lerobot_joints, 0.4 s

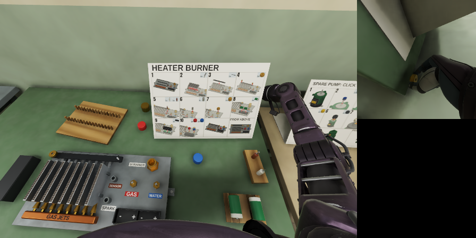R joints 49 40 -33 54 88 -53 -105, 654 -310 28, 61 -15 -78, 23 97 0, 9, tips 13 24 104, 13 55 105, 5 38 53, -8 34 48, -17 32 46. Torso joints 643. Base. Camera 125 2 535, 59 4 -81, 6 -100 0
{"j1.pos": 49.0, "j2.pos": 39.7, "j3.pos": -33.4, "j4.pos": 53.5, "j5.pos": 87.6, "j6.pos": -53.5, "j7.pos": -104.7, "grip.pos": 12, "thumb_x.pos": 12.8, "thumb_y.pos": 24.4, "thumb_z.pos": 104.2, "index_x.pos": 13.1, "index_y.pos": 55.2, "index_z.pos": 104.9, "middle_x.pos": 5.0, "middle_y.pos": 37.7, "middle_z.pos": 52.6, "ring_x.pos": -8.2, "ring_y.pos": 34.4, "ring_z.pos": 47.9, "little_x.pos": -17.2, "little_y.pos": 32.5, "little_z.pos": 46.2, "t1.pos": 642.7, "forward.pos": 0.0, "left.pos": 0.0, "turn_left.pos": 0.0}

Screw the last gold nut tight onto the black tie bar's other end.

{"j1.pos": 39.9, "j2.pos": 48.7, "j3.pos": -28.5, "j4.pos": 66.9, "j5.pos": 92.0, "j6.pos": -46.3, "j7.pos": -94.2, "grip.pos": 0, "thumb_x.pos": 13.6, "thumb_y.pos": 38.1, "thumb_z.pos": 99.9, "index_x.pos": 15.0, "index_y.pos": 41.5, "index_z.pos": 100.6, "middle_x.pos": 5.0, "middle_y.pos": 37.8, "middle_z.pos": 52.5, "ring_x.pos": -8.4, "ring_y.pos": 34.5, "ring_z.pos": 47.6, "little_x.pos": -16.7, "little_y.pos": 32.4, "little_z.pos": 46.6, "t1.pos": 642.6, "forward.pos": 0.0, "left.pos": 0.2, "turn_left.pos": 0.0}
